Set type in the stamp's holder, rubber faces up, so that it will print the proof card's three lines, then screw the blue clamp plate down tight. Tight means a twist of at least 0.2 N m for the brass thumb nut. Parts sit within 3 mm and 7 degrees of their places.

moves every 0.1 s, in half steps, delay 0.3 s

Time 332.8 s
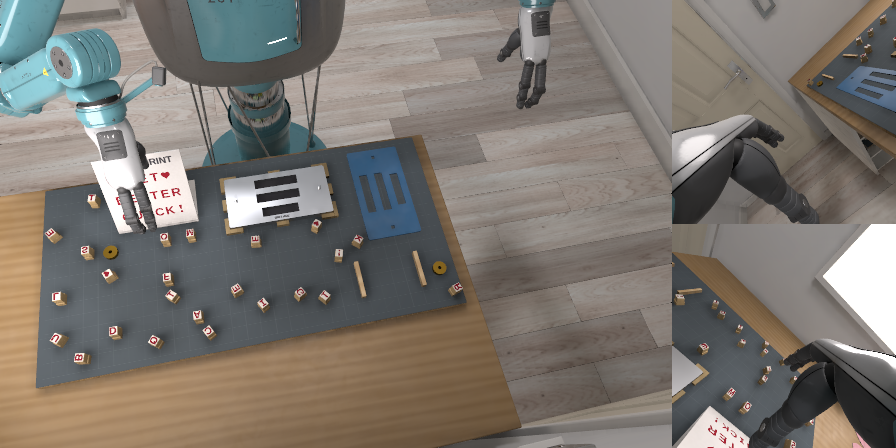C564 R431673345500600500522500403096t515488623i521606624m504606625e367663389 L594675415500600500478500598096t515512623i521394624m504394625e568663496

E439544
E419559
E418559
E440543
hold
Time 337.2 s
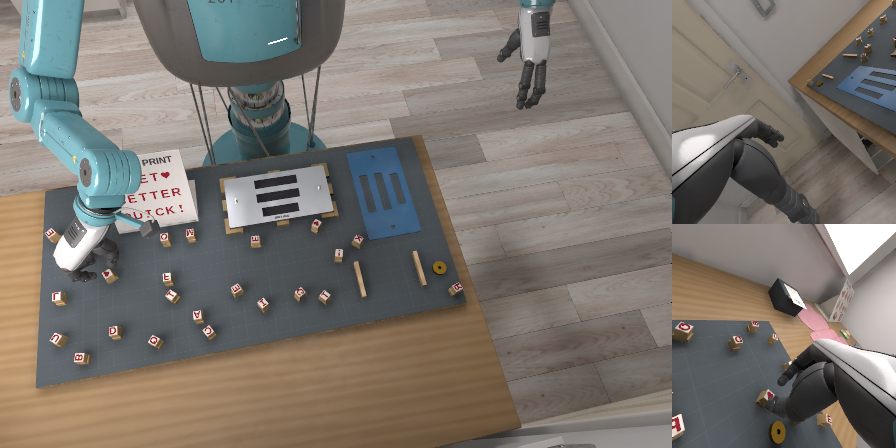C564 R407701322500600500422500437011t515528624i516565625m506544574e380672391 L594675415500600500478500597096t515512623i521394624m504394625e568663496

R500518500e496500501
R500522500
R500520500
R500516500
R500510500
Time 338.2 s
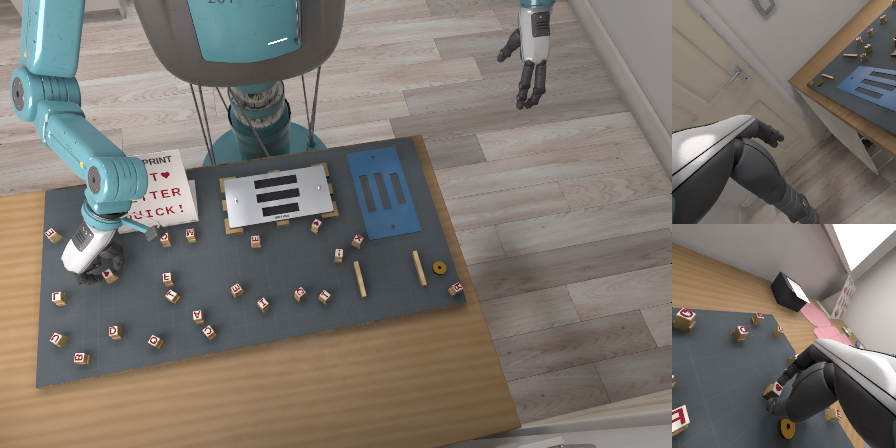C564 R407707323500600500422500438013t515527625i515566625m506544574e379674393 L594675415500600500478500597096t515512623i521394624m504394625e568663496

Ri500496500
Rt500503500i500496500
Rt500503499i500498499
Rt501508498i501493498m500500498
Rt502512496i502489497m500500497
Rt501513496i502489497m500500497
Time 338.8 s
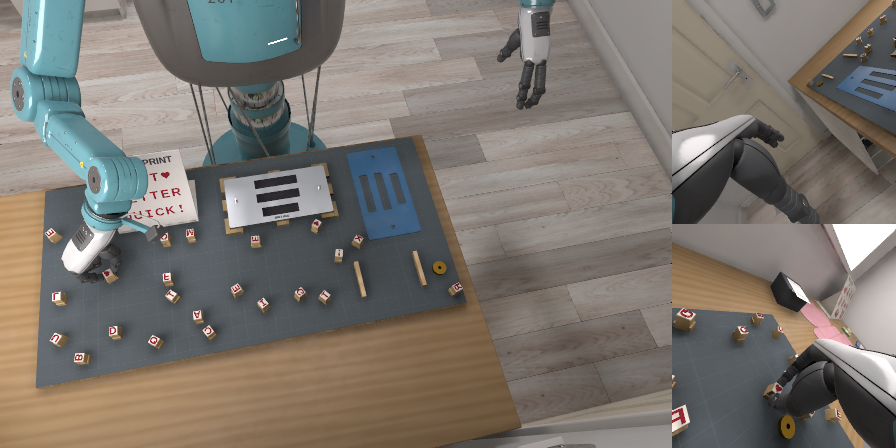C564 R407707323500600500422500438004t515534625i515562626m506544574e379674393 L594675415500600500478500597096t515512623i521394624m504394625e568663496

R500496500t501513496i502488496m500500497
R500488500m500500497
R500474500m500500497
R502458500m500500497
R517456509500494502500
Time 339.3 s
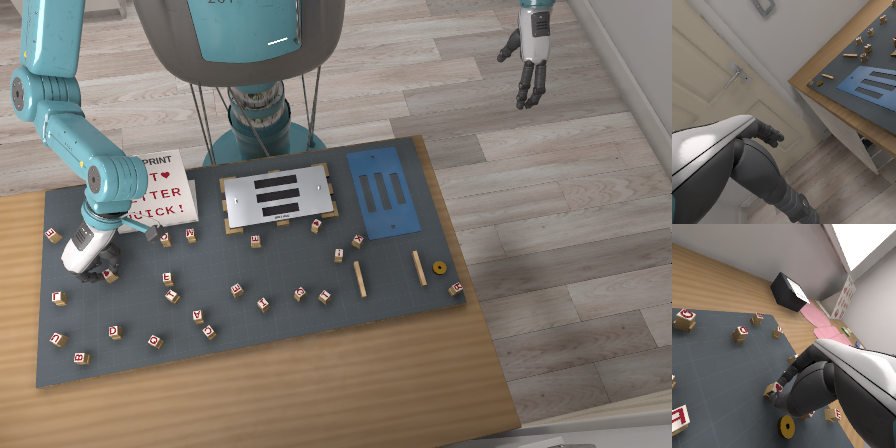C564 R408706323500600500422500438002t515536624i516560625m506544571e379674393 L594675415500600500478500597096t515512623i521394624m504394625e568663496

R540466520500484502500m500500497
R570480532500472502500
R597492544497462504500m500500497e524508499
R612500552495456503500e530510502
R615500555495454503500m500501498e536512501
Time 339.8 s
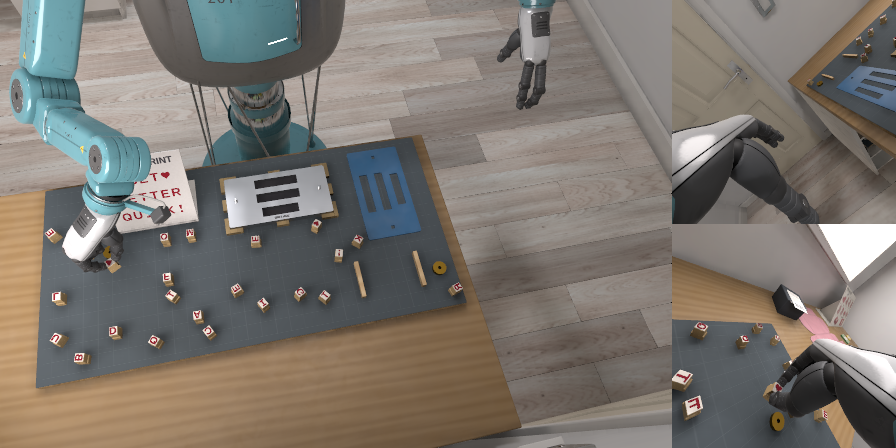C564 R413697326499600499427499432002t515535624i516560625m507544566e380672390 L594675415500600500478500597096t515512623i521394624m504394625e568663496

R617500555495454503500e542514500
R617502555496454501500e547512499
R617502555496452501500e549510499
R617500555496452501500e551506499
R617500555494454499500e553504498
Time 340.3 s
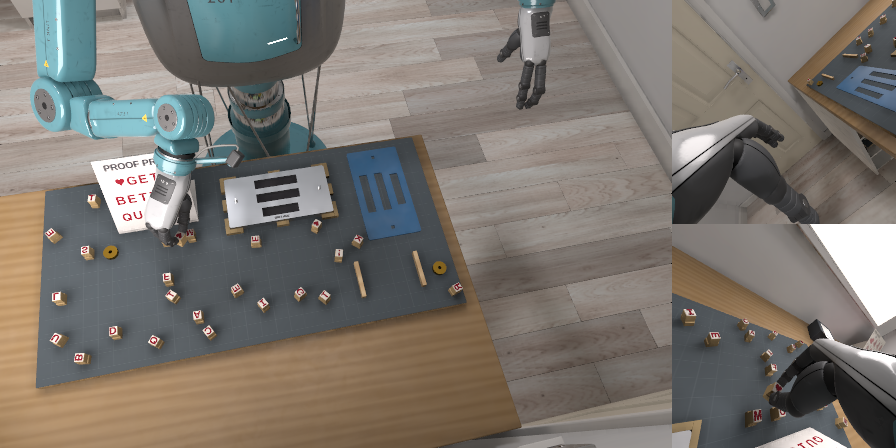C564 R442697340497600494460493409002t515535624i516560625m507545564e389675390 L594676415500600500478500597096t515512623i521394624m504394625e568663496

R617502555494454499500
R610504552496456499500
R600506547496458499500
R577514537496468497500
R545522523498482498500
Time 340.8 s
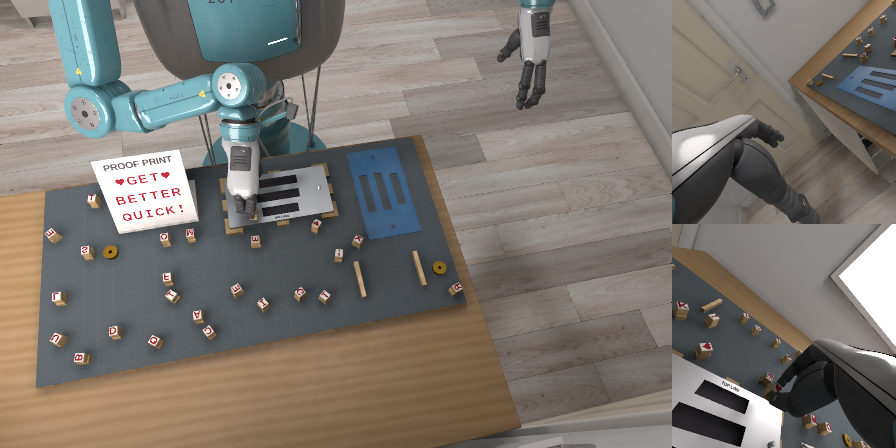C564 R473697354500599488501488401002t515535624i516560625m507545563e403677390 L594676415500600500478500597096t515512623i521394624m504394625e568663496

R519524509500492498500e502500502
R506518503
R500510500
hold
hold
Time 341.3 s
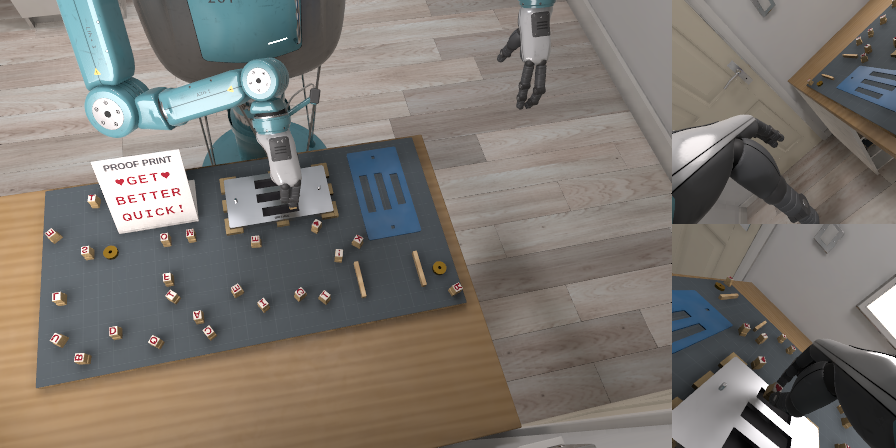C564 R488701361503599486521486403002t515535624i516560625m507545563e411678391 L594675415500600500478500598096t515512623i521394624m504394625e568663496

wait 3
R500502498
R503504496500504498500
R502504498
R504504501
R502504502502500500500
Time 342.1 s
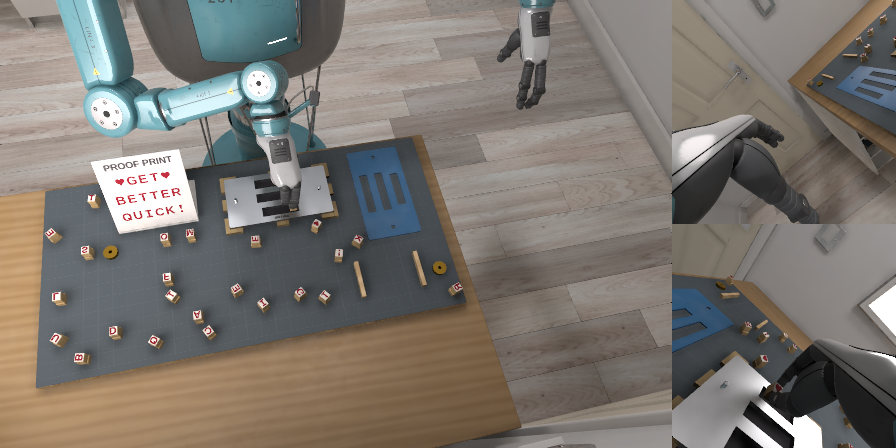C564 R488703360503599486520486403002t515535624i516560625m507545563e410678392 L594676415500600500478500597096t515512623i521394624m504394625e568663496

R501504504504500501500
R500504502508500501500
R503504496514500502500
R503506494516500504500
R503508494514500504500
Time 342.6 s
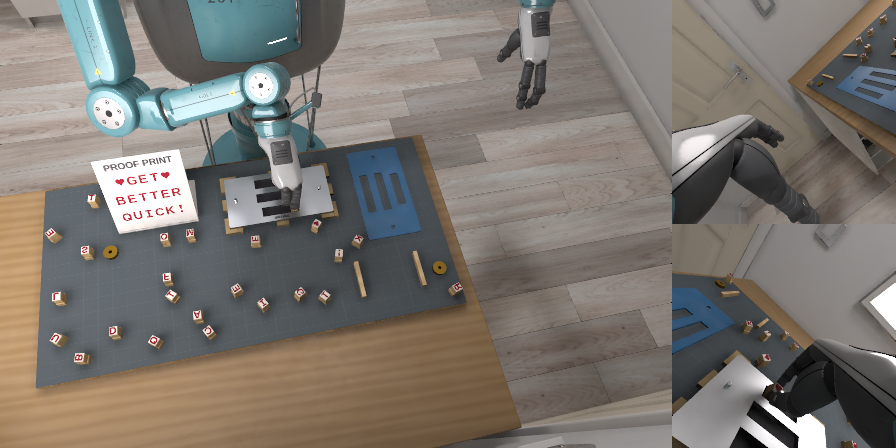C564 R488704361503599488519488403002t515536624i516560625m507545563e411678392 L594676415500600500478500597096t515512623i521394624m504394625e568663496

R503508496510500501500
R503506496506500501500t502512496m500500499
R502504498
hold
hold
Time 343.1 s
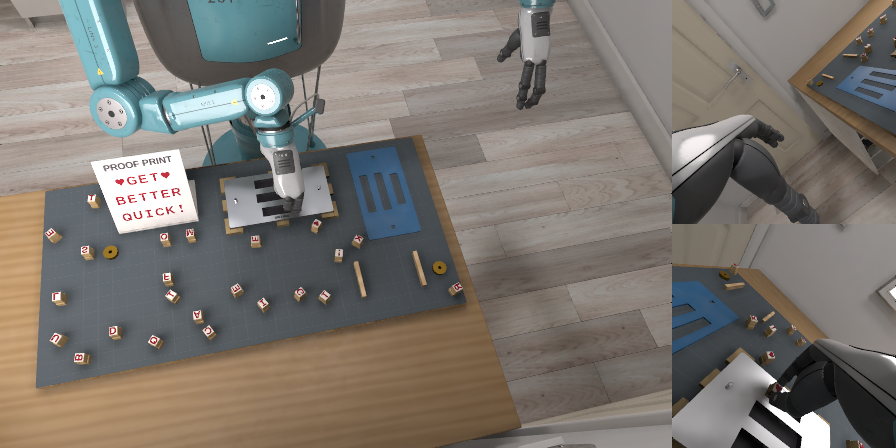C564 R489706360501600500519499402002t515536624i516560625m507545563e413677392 L594675415500600500478500597096t515512623i521394624m504394625e568663496

Rt502509497i501491497
R500498500t500503499i500497499
R500496500t500499500i500501500
Rt500499500i500501500
R500494500t500498500i500502500
R500488498t500498500i500502500
